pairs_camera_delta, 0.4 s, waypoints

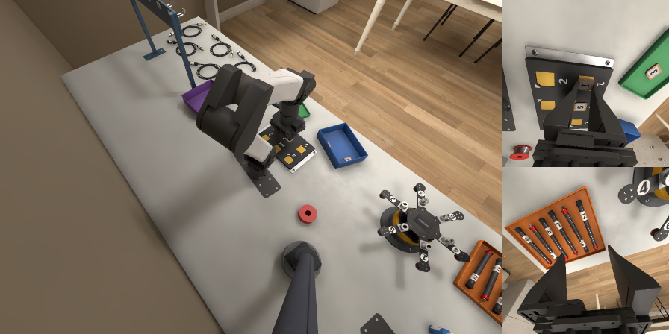R 628 236 447, 3 42 91, -51 -77 37, 75. L 101 -148 748, 10 38 92, 76 -62 18, 24. Camera 625, 0 -46 -89

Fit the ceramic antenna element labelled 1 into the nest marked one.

R: position x=+0 y=+0 z=+0 | L: position x=+0 y=-1 z=+3 rotation rx=-5.2 ry=-1.6 rz=-0.1 grip=-3
